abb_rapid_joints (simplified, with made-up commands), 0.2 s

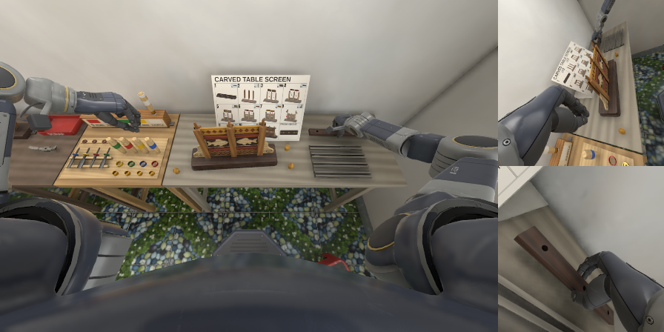R joints 49 74 -122 49 56 -18 32, 640 -445 50, 8 -26 -96, 100 4 8, 29, tips 15 25 124, 23 70 125, 6 69 125, -10 42 56, -22 42 51. L joints 82 72 -67 89 105 -86 -51, 443 360 308, 4 -8 -100, -56 83 -9, 0, tips 15 -44 124, 24 -52 126, 6 -53 125, -10 -41 61, -21 -41 55. Torso joints 646. Base. Head 0 62. Camera 99 1 708, 47 0 -88, 0 -100 0
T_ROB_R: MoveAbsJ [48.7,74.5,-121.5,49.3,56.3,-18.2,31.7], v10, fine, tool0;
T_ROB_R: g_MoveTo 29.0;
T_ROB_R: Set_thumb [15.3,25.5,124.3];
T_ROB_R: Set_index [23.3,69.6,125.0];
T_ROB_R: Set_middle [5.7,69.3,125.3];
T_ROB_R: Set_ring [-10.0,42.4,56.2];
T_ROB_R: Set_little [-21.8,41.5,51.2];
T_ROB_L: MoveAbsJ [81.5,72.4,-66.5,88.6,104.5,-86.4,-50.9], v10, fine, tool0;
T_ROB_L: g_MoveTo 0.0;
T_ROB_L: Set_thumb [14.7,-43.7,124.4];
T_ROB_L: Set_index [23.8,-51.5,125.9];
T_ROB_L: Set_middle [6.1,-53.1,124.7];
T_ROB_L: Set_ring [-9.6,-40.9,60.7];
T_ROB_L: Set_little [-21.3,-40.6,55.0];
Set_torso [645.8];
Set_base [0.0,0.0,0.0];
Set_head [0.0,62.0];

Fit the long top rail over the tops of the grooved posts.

T_ROB_R: MoveAbsJ [59.5,76.2,-119.9,64.9,43.4,-23.6,39.6], v400, fine, tool0;
T_ROB_R: g_MoveTo 14.1;
T_ROB_R: Set_thumb [16.7,43.5,119.3];
T_ROB_R: Set_index [22.4,61.2,123.2];
T_ROB_R: Set_middle [6.1,59.1,121.5];
T_ROB_R: Set_ring [-10.5,41.8,56.7];
T_ROB_R: Set_little [-21.1,40.7,51.7];
T_ROB_L: MoveAbsJ [81.5,72.4,-66.5,88.5,104.5,-86.3,-50.9], v10, fine, tool0;
T_ROB_L: g_MoveTo 0.4;
T_ROB_L: Set_thumb [15.7,-47.6,123.3];
T_ROB_L: Set_index [23.0,-48.8,125.0];
T_ROB_L: Set_middle [6.0,-51.9,124.1];
T_ROB_L: Set_ring [-9.7,-41.1,60.7];
T_ROB_L: Set_little [-21.0,-40.5,54.9];
Set_base [-0.1,0.0,0.0];
